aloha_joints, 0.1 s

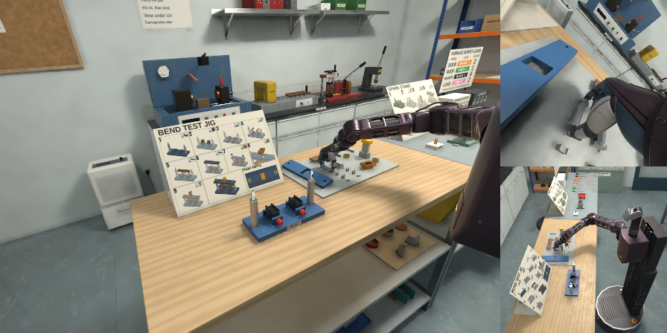R joints 68 62 -81 93 48 -57 57, 562 -326 24, 0 0 -100, 97 -25 0, 34, tips 13 6 105, 12 68 105, 5 36 59, -8 34 53, -18 33 48. Torso joints 653. Base. Camera 115 511 472, 67 -61 -43, -69 -72 -6
[1.182, 1.076, -1.409, 1.617, 0.838, -0.987, 1.001, 0.42, 0.013, 0.006, 0.105, 0.012, 0.068, 0.105, 0.005, 0.036, 0.059, -0.008, 0.034, 0.053, -0.018, 0.033, 0.048, 0.653, 0.000, 0.000, 0.000]

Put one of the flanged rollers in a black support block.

[1.214, 1.080, -1.393, 1.639, 0.863, -1.033, 0.988, 0.23, 0.013, 0.015, 0.105, 0.013, 0.060, 0.104, 0.005, 0.036, 0.057, -0.008, 0.034, 0.051, -0.017, 0.033, 0.047, 0.653, 0.000, 0.000, 0.000]
